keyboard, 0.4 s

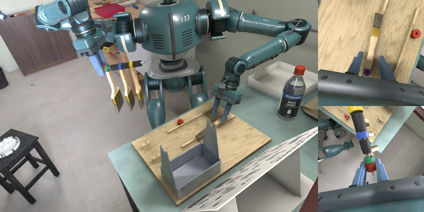R -228 319 644, 13 99 -5, -17 -2 -98, 23. L 172 604 685, -32 91 -27, -64 0 77, 39. Base. Camera 1433, -8 61 79, 99 13 0

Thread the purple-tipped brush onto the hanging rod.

R> x23 L> f20 s1
